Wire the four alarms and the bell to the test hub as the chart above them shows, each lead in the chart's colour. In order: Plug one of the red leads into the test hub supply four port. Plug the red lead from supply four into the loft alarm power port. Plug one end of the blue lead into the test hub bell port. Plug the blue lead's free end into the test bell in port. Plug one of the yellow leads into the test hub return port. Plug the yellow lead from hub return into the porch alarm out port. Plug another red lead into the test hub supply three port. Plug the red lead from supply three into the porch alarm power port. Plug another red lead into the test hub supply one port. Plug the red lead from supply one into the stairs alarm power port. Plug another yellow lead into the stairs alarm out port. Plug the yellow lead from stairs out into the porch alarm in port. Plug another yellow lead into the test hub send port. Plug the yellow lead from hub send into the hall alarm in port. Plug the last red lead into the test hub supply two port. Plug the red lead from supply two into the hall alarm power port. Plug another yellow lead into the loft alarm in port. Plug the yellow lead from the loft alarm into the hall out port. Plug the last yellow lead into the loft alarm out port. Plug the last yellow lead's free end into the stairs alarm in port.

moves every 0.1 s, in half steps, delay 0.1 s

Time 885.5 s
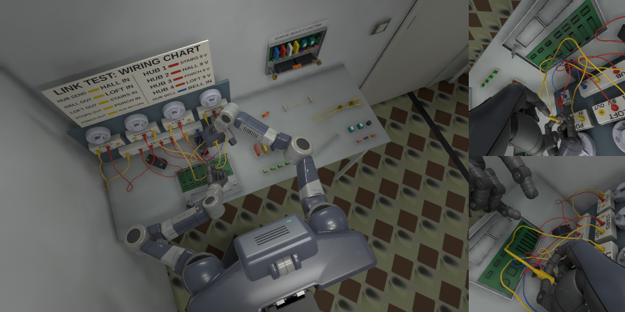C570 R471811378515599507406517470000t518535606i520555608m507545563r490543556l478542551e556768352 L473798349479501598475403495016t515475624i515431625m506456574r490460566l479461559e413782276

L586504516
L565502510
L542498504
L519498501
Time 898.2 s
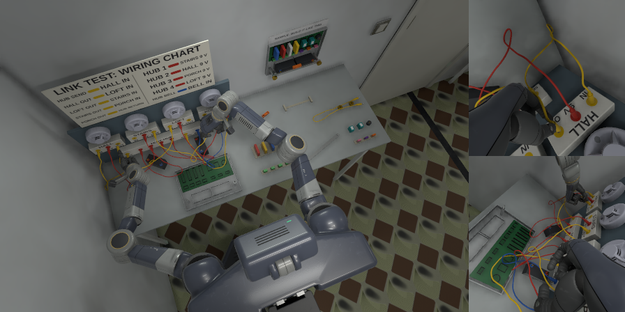C570 R469801385515599507406517470014t517526607i517567608m507544574r490541566l479539560e548760351 L359817367447501585521403514000t515461625i516444626m506455564r490457556l478458552e400761260

L507498483
L509498482
L508496486
hold
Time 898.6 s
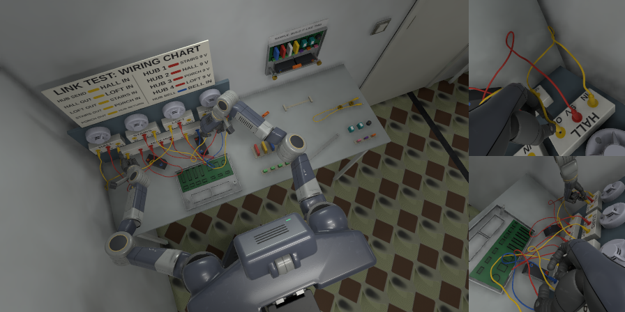C570 R469801386515599507406517470014t517526607i517567608m507544574r490541566l479539560e548760351 L360817365447501585521403514000t515461625i516444626m506455564r490457556l478458552e399760257

hold
hold
hold
hold
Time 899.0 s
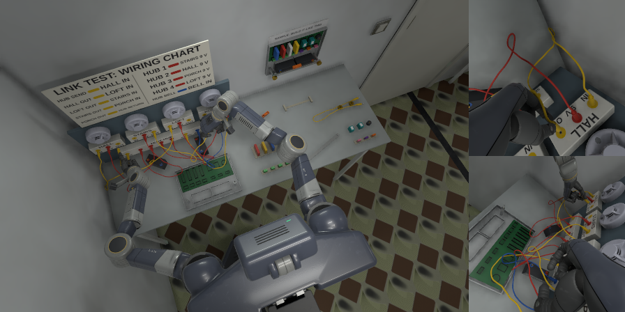C570 R469801386515599507406517470014t517526607i517567608m507544574r490541566l479539560e548760351 L360817365447501585521403514000t515461625i516444626m506455564r490457556l478458552e399760257

hold
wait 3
L502496501
L501496503
L501496507
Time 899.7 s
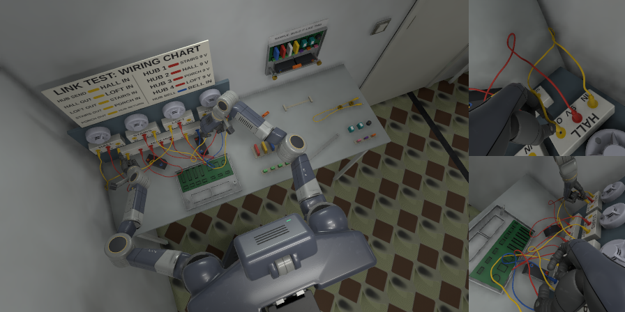C570 R469801385515599507406517470014t517526607i517567608m507544574r490541566l479539560e548760351 L360816365447501585521403514000t515461625i516444626m506455564r490457556l478458552e400760257

L500498511
L500500511
L499500508
L500498506
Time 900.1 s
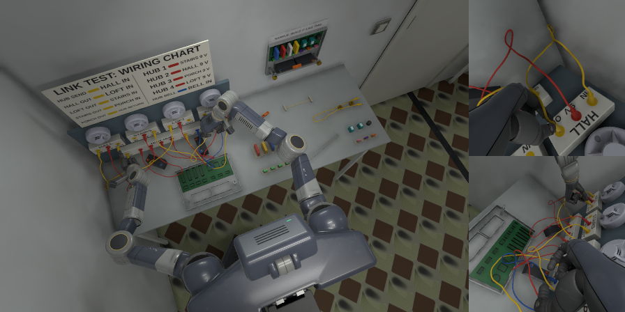C570 R469801385515599507406517470014t517526607i517567608m507544574r490541566l479539560e548760351 L359817367447501585521403514000t515461625i516444626m506455564r490457556l478458552e400761259

hold
L501496503
hold
hold
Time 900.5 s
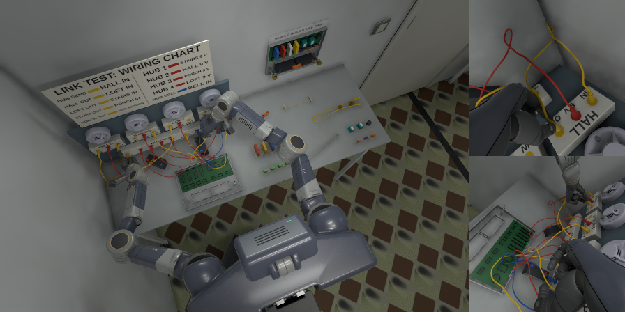C570 R469801385515599507406517470014t517526607i517567608m507544574r490541566l479539560e548760351 L359817368447501585521403514000t515461625i516444626m506455564r490457556l478458552e400761260

L506496496
L508496490
L507498483
L508498482
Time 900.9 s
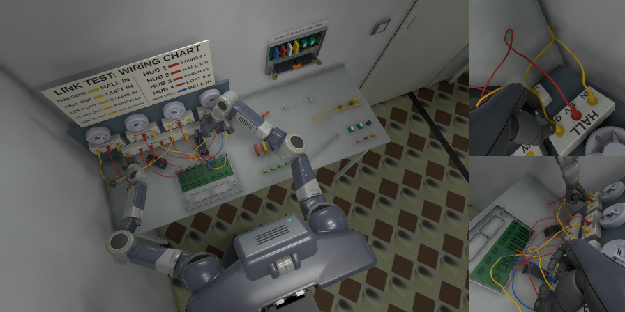C570 R469801386515599507406517470014t517526607i517567608m507544574r490541566l479539560e548760351 L359817367447501585521403514000t515461625i516444626m506455564r490457556l478458552e400760258

L508496486
hold
hold
hold
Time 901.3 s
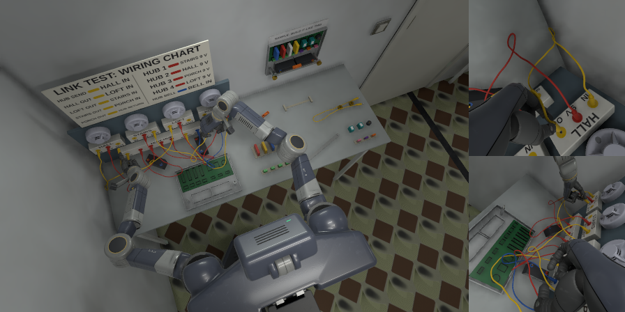C570 R469801385515599507406517470014t517526607i517567608m507544574r490541566l479539560e548760351 L360816365447501585521403514000t515461625i516444626m506455564r490457556l478458552e399760256

hold
hold
L500496500
L499496502
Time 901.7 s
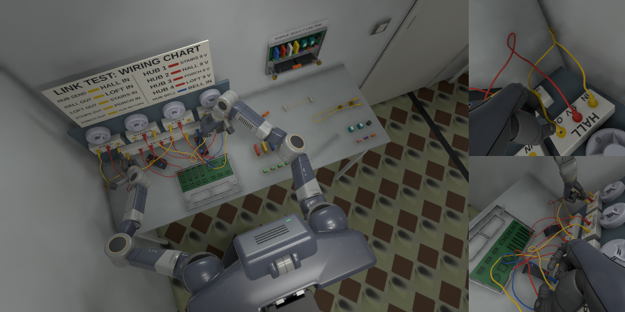C570 R469801386515599507406517470014t517526607i517567608m507544574r490541566l479539560e548760351 L360817365447501585521403514000t515461625i516444626m506455564r490457556l478458552e399760256

L500498506
L500500511498500499500
L500500511
L501496509
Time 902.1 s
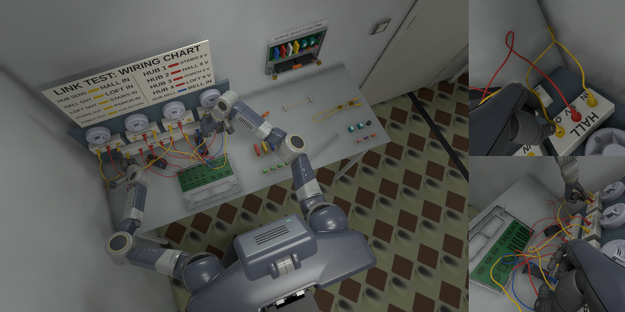C570 R469801385515599507406517470014t517526607i517567608m507544574r490541566l479539560e548760351 L359817367447502585521403515000t515461625i516444626m506455564r490457556l478458552e400760259

L501496507
L500496504
hold
hold
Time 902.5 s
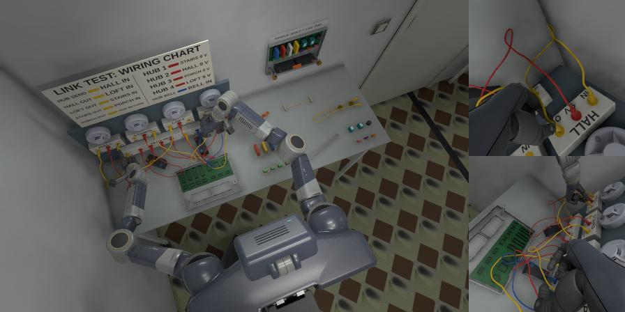C570 R469801385515599507406517470014t517526607i517567608m507544574r490541566l479539560e548760351 L359816368447502585521403515000t515460625i516444626m506455564r490457556l478458552e400760260

hold
L504498495
L507496488
L507496483
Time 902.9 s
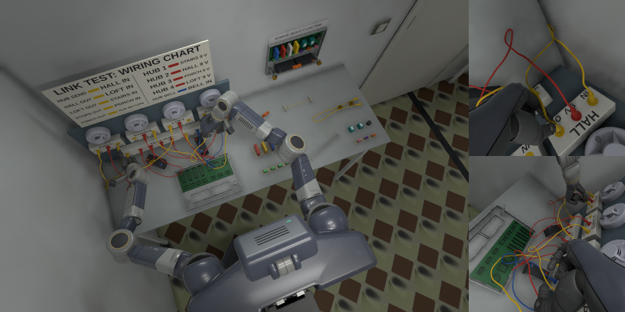C570 R469801385515599507406517470014t517526607i517567608m507544574r490541566l479539560e548760351 L359817367447502585521403515000t515461625i516444626m506455564r490457556l478458552e400760259

L509498482
L507496488
hold
hold
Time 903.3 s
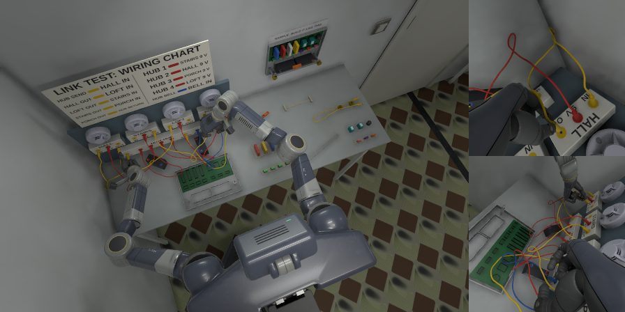C570 R469801385515599507406517470014t517526607i517567608m507544574r490541566l479539560e548760351 L360816365447502585521403515000t515461625i516444626m506455564r490457556l478458552e400760257

hold
L502498501
L499498502500498500500
L500498506
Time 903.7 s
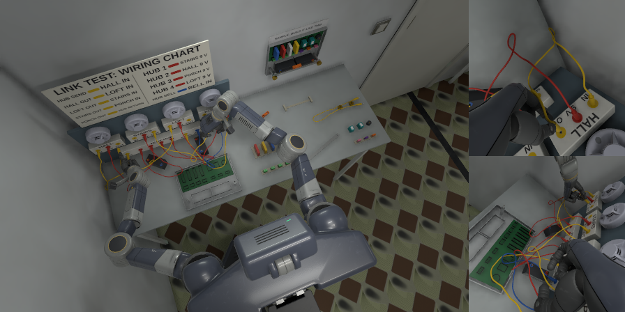C570 R469801386515599507406517470014t517526607i517567608m507544574r490541566l479539560e548760351 L360816365447502585521403515000t515461625i516444626m506455564r490457556l478458552e400760257

L501498509
L501498509
L501498509
L501498507
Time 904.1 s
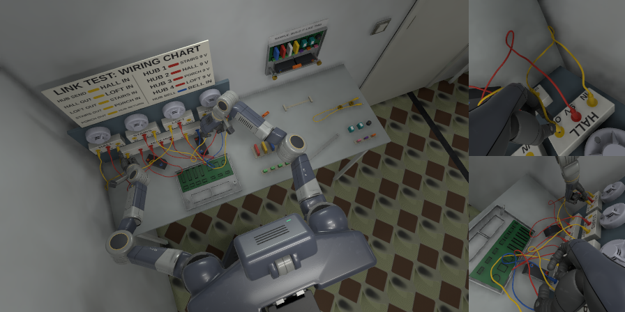C570 R469801385515599507406517470014t517526607i517567608m507544574r490541566l479539560e548760351 L359817367446502584521403515000t515461625i516444626m506455564r490457556l478458552e400760260

L500498504
hold
hold
hold
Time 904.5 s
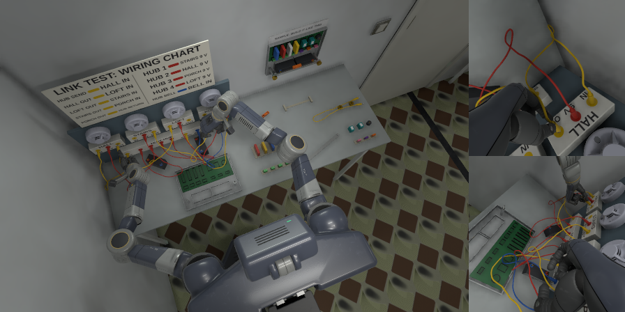C570 R469801385515599507406517470014t517526607i517567608m507544574r490541566l479539560e548760351 L359817368446502584520403515000t515460625i516444626m506455564r490457556l478458552e401760260

L506498496
L509496489
L507496483
L509496482
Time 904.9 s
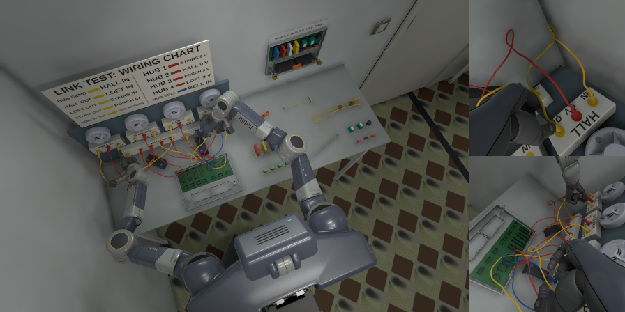C570 R469801386515599507406517470014t517526607i517567608m507544574r490541566l479539560e548760351 L359817367446502584521403515000t515461625i516444626m506455564r490457556l478458552e400760258

L507496488
hold
L503498497
hold
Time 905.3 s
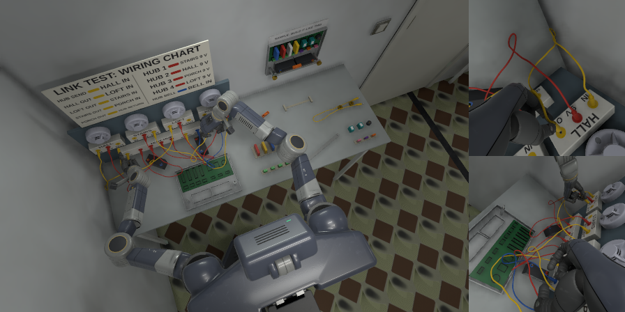C570 R469801385515599507406517470014t517526607i517567608m507544574r490541566l479539560e548760351 L360816365446502584521403515000t515461625i516444626m506455564r490457556l478458552e400760257

L503500499
L503500503
L504500506
L503502508
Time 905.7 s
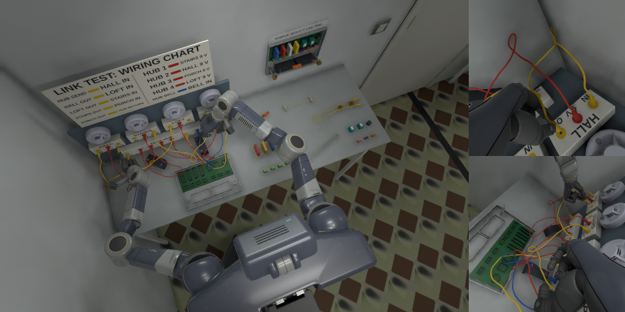C570 R469801385515599507406517470014t517526607i517567608m507544574r490541566l479539560e548760351 L360817365446502584521403515000t515461625i516444626m506455564r490457556l478458552e400760257

L500500511
L500498511
L501498509
L501498507
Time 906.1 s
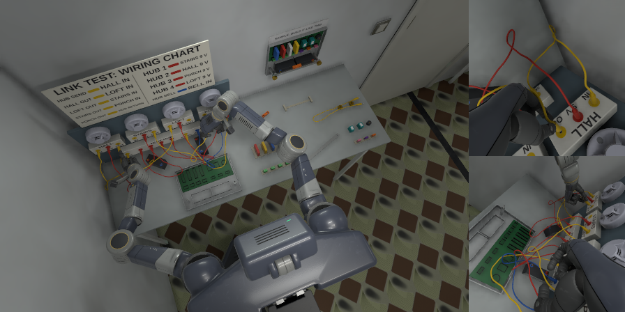C570 R469801386515599507406517470014t517526607i517567608m507544574r490541566l479539560e548760351 L359817368446502584521403515000t515461625i516444626m506455564r490457556l478458552e401761260

L500498504
hold
hold
hold
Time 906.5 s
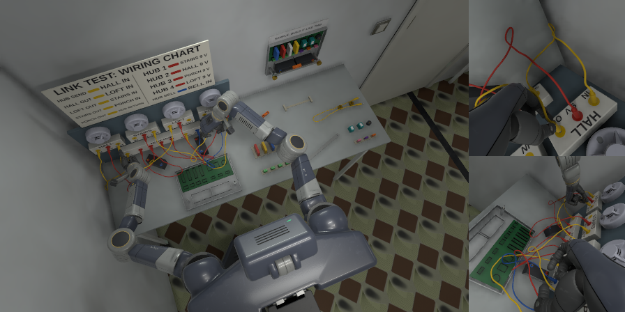C570 R469801385515599507406517470014t517526607i517567608m507544574r490541566l479539560e548760351 L359817369446502584520403515000t515461625i516444626m506455564r490457556l478458552e401761261

L502496505
L501496509
L499496513
L497496518
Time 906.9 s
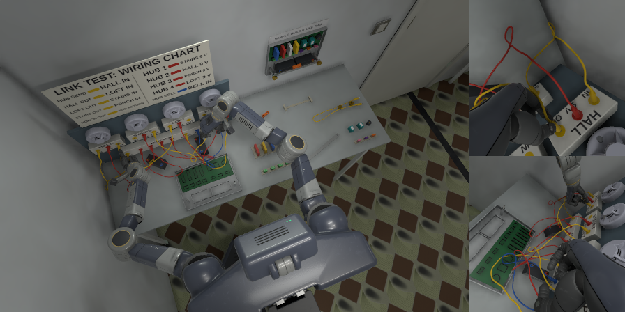C570 R469801385515599507406517470014t517526607i517567608m507544574r490541566l479539560e548760351 L359817369446502584520403515000t515460625i516444626m506455564r490457556l478458552e401761262

L499496519
L499496523
L496496524
L495498522
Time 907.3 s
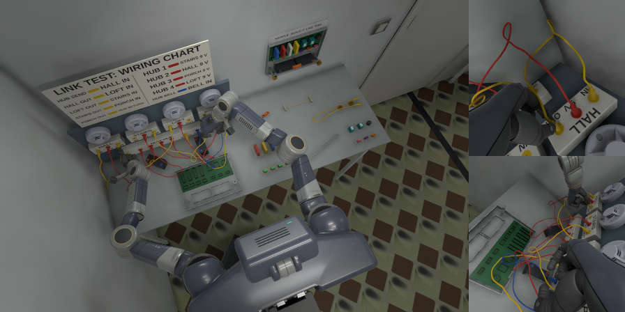C570 R469801385515599508406517470014t517526607i517567608m507544574r490541566l479539560e548760351 L358817372446502584520403515000t515460625i516444626m506455564r490457556l478458552e402761265

hold
hold
hold
L499498508t501491497i501510497m500500501r500501501
L500498500
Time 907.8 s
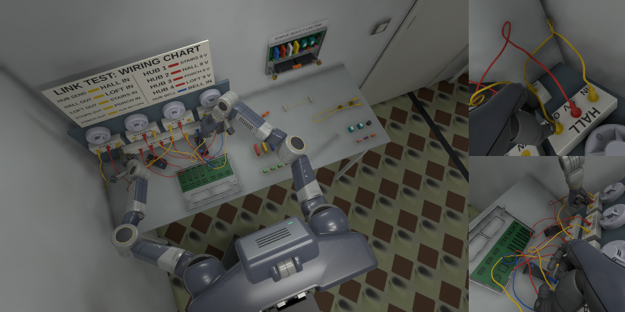C570 R470801385515599508406517470014t517526607i517567608m507544574r490541566l479539560e548760351 L358817372446502584520403515000t515460625i516444626m506455564r490457556l478458552e402762265

L502500496
L503498497
hold
hold
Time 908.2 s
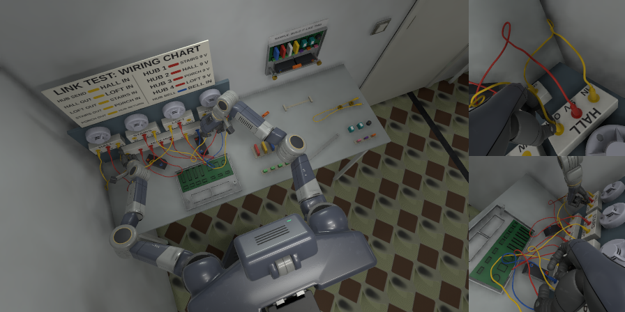C570 R469801386515599507406517470014t517526607i517567608m507544574r490541566l479539560e548760351 L358817371446502584520403515000t515461625i516445626m506455565r490458557l478458552e402761264

L503498499t501492497i502508497l501501501
Lt500500499i500500499m500501503r500501502l501502502
Lt500510499i499490499m500500505r500502507l501502506
Lt500513500i498487500m500501507r500501505l500501504
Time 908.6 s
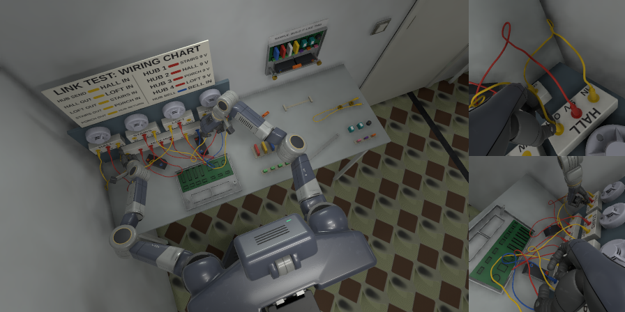C570 R469801386515599507406517470014t517526607i517567608m507544574r490541566l479539560e548760351 L358817371446502584521403515000t515462624i516444626m506456566r490459559l479460553e402761264

Lt500513500i499487500
L503496497t500507500i499491499m500501504r500500502l500500502
Lt500502500i499494499m500500502
Lm500500502r500500502
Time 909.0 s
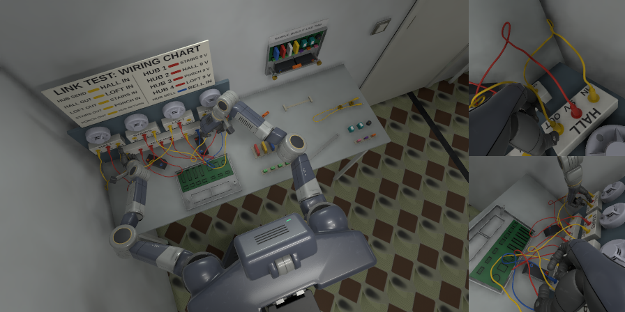C570 R469801385515599507406517470014t517526607i517567608m507544574r490541566l479539560e548760351 L358817371446502584521403515017t515475624i515430625m506456573r490460564l478461557e402761264

R506500490e503494503 L507498494r500500502l500500501
R512504477499500497500 L512500488i500500501l500500501
R515504469 L520500473i500502500
R515504465496500498500 L530498458i500503500
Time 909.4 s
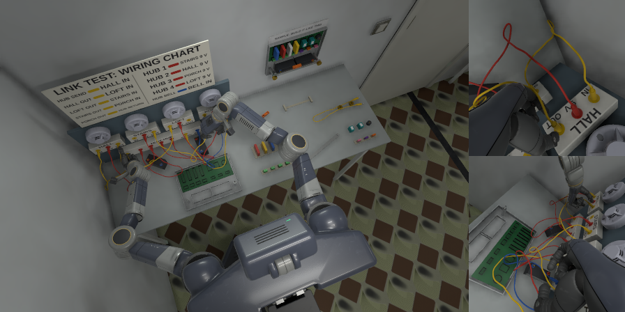C570 R470802382517598507406518470014t517526607i517567608m507544574r490541566l479539560e552761352 L359818370446502584521403515018t515475624i514427625m506456574r490460566l478461559e401761261

R513502473 L538494444
R506502485 L545488434503500497500i500503500
R504500495 L548482425509498489500
L549480418519496475500
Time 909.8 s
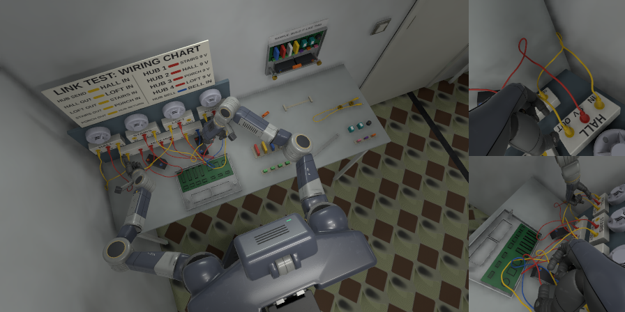C570 R472802378517598506406518470014t517526607i517567608m507544574r490541566l479539560e554762353 L368816357446502584518403514017t515475624i515431625m506456574r490460566l478461559e398761246

L547480413528494464500
L547480411534494455500
L539480425532494459500
L528486449523496471500
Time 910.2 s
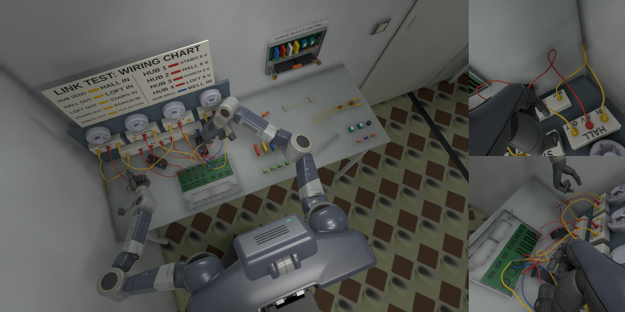C570 R472802378517598505406518470014t517526607i517567608m507544574r490541566l479539560e554762353 L377812338443500582490401493016t515475624i515431625m506456574r490460566l478461559e400764220

L518492473514498482500
L508496490
hold
hold
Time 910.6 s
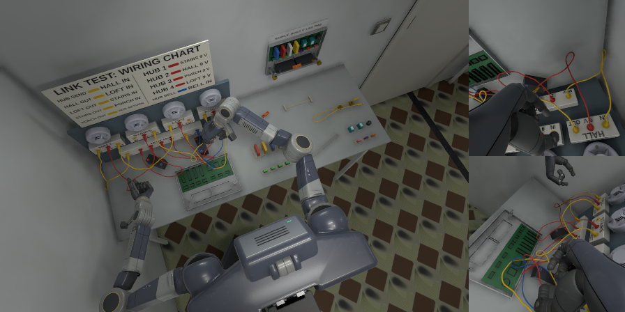C570 R472802378517598505406518470014t517526607i517567608m507544574r490541566l479539560e554762352 L380811332441500581479403485016t515475624i515431625m506456574r490460566l478461559e402765215

hold
hold
hold
B500496500
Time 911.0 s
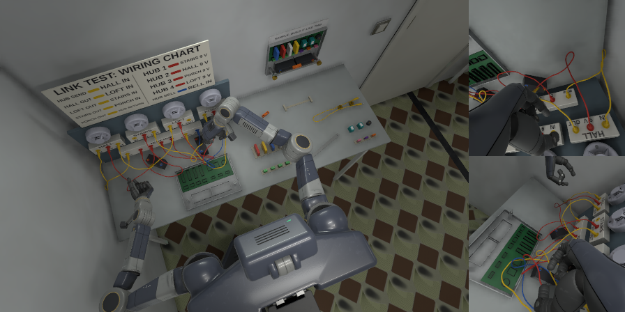C570 R472802378517598505406518470014t517526607i517567608m507544574r490541566l479539560e554762353 L380811332441500581479403485016t515475624i515431625m506456574r490460566l478461559e402765215

B500489500
B500481500
B499474499
B499467499
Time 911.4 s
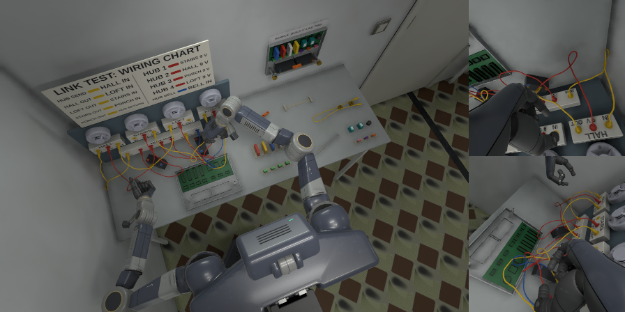C570 R475802379518598506406518470014t517526607i517567608m507544574r490541566l479539560e559762354 L383811334441500581479403485016t515475624i515431625m506456574r490460566l478461559e406765217

B499461499
B499454499
B499449498
B499444499
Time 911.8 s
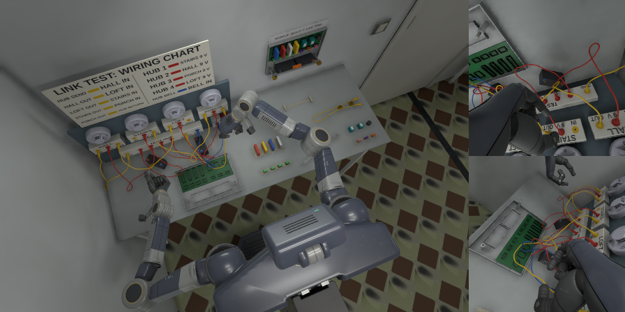C570 R493802386517598505406518470014t517526607i517567608m507544574r490541566l479539560e575762360 L400811341442500581479403485016t515475624i515431625m506456574r490460566l478461559e422765223

B499440499
B499436498
B499433498
B499431498
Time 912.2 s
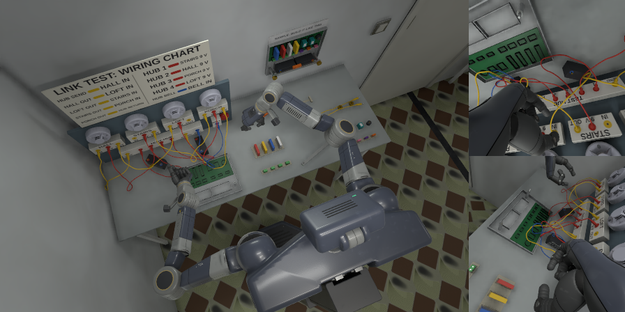C570 R518802396517598505406518471014t517526607i517567608m507544574r490541566l479539560e600762370 L425811351442500581479403485016t515475624i515431625m506456574r490460566l478461559e446765233

B498430498
B498430498
B499430499
B499432499
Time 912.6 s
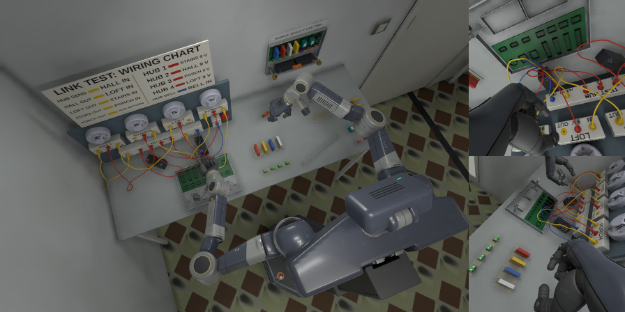C570 R548802407517598505406518471014t517526607i517567608m507544574r490541566l479539560e630762380 L455811363442500582479403485016t515475624i515431625m506456574r490460566l478461559e475765245

B499434498
B499437498
B499440499
B499445499
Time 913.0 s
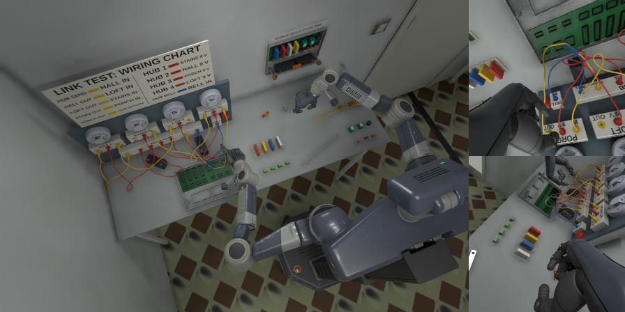C570 R579802419517598505406518472014t517526607i517567608m507544574r490541566l479539560e664762393 L486811375443500582479403485016t515475624i515431625m506456574r490460566l478461559e509765258

B499450498
B499456498
B499462499
B499469500
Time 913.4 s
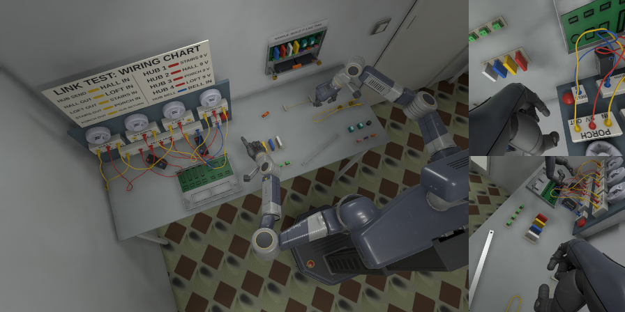C570 R600802427517598505406518472014t517526607i517567608m507544574r490541566l479539560e683762400 L507810383443500582479403485016t515475624i515431625m506456574r490460566l478461559e528765266

B499476500
B500484499
B500491499
hold
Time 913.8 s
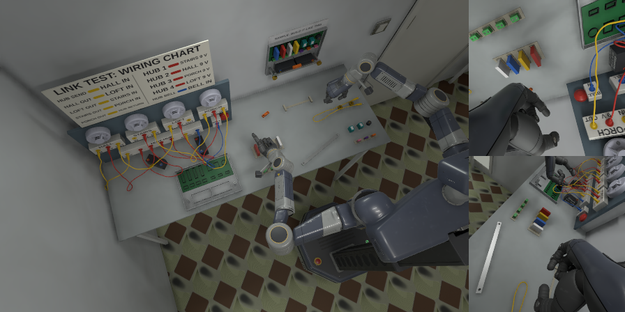C570 R609802430517598505406518472014t517526607i517567608m507544574r490541566l479539560e690762402 L516810386443500582479403485016t515475624i515431625m506456574r490460566l478461559e534765268

hold
hold
hold
hold
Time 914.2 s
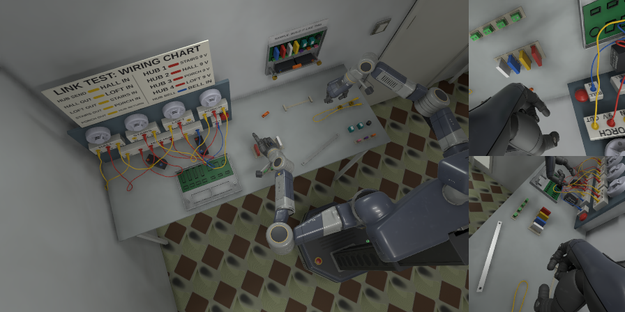C570 R609802430517598505406518472014t517526607i517567608m507544574r490541566l479539560e691762402 L516811386443500582479403485016t515475624i515431625m506456574r490460566l478461559e535765268

hold
R514508508499508502500t500502499i500499499 L500498511
R526518516501516503500t501506498i501495498m500500498r500500498l500501499 L494498521
R544532532503530503500t500503499i500498499m499500500r500499500l500501500 L486496535
